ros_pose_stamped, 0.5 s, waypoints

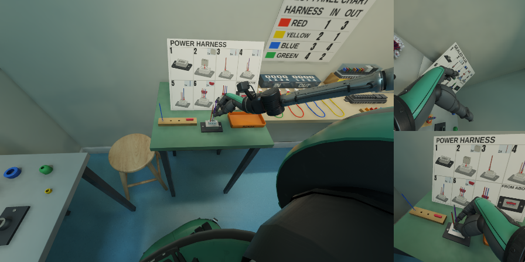R 447 -332 90, 26 54 -80, 91 -42 1, 0, tips 15 39 124, 16 52 126, 7 44 67, -10 41 60, -21 40 54. L 218 549 264, 90 -42 13, -44 -87 20, 96, tips 15 12 123, 21 -106 124, 4 -106 125, -13 -107 122, -28 -104 102. Base. Head -29 45. Camera 119 -39 501, 53 -34 -78, -48 -87 6
right_pose: {position: {x: 0.4470, y: -0.3316, z: 0.0905}, orientation: {x: -0.797, y: -0.513, z: -0.272, w: 0.166}}
right_gripper: {position: 0.0000}
right_thumb: {thumb_x: 0.0150, thumb_y: 0.0389, thumb_z: 0.1238}
right_index: {index_x: 0.0164, index_y: 0.0524, index_z: 0.1256}
right_middle: {middle_x: 0.0067, middle_y: 0.0437, middle_z: 0.0673}
right_ring: {ring_x: -0.0097, ring_y: 0.0407, ring_z: 0.0599}
right_little: {little_x: -0.0212, little_y: 0.0404, little_z: 0.0545}
left_pose: {position: {x: 0.2182, y: 0.5493, z: 0.2637}, orientation: {x: 0.655, y: -0.079, z: 0.713, w: 0.238}}
left_gripper: {position: 0.0960}
left_thumb: {thumb_x: 0.0151, thumb_y: 0.0120, thumb_z: 0.1231}
left_index: {index_x: 0.0211, index_y: -0.1056, index_z: 0.1242}
left_middle: {middle_x: 0.0040, middle_y: -0.1062, middle_z: 0.1253}
left_ring: {ring_x: -0.0126, ring_y: -0.1069, ring_z: 0.1215}
left_little: {little_x: -0.0281, little_y: -0.1044, little_z: 0.1022}
base: {forward: 0.0000, left: 0.0000, turn_left: 0.000}
head: {pan: -0.506, tilt: 0.792}

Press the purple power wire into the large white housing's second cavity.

right_pose: {position: {x: 0.4472, y: -0.3315, z: 0.0939}, orientation: {x: -0.797, y: -0.513, z: -0.272, w: 0.166}}
right_thumb: {thumb_x: 0.0160, thumb_y: 0.0429, thumb_z: 0.1229}
right_index: {index_x: 0.0174, index_y: 0.0488, index_z: 0.1245}
right_middle: {middle_x: 0.0067, middle_y: 0.0435, middle_z: 0.0676}
right_ring: {ring_x: -0.0101, ring_y: 0.0417, ring_z: 0.0591}
right_little: {little_x: -0.0215, little_y: 0.0406, little_z: 0.0544}
left_pose: {position: {x: 0.2182, y: 0.5492, z: 0.2637}, orientation: {x: 0.655, y: -0.079, z: 0.713, w: 0.238}}
